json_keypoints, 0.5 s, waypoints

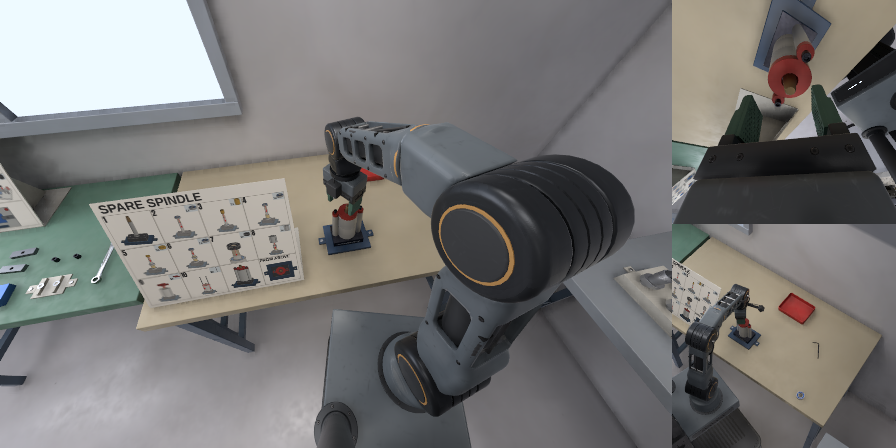R 412 189 182, 0 0 -100, -61 -80 0, 62. Base. Head 5 54. Camera 13 173 633, 58 5 -81, 9 -100 0
{"arm": {"points": [412.1, 188.6, 302.4, 437.1, 221.2, 182.5, 387.4, 155.9, 182.4]}, "base": [0.0, 0.0, 0.000], "head": [0.090, 0.946]}

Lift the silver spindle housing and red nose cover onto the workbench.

{"arm": {"points": [418.0, 179.0, 282.4, 462.0, 192.5, 162.5, 374.2, 165.6, 162.4]}, "base": [0.1, 0.0, 0.000]}
